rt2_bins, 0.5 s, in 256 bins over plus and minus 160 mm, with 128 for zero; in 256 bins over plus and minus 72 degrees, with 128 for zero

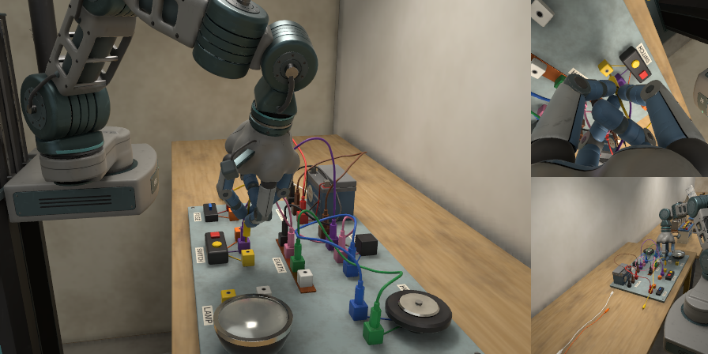R 341 -348 964, -14 36 -92, -11 92 37, 0, tips 0 -20 157, 10 0 158, 0 -23 109, -10 0 158. Base. Camera 251 -1026 1247, 16 93 -32, 99 -17 1

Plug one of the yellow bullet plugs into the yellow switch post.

0 128 128 125 128 128 128 255 128 128 128 128 128 128 128 128 128 128 128 128 128 128 128
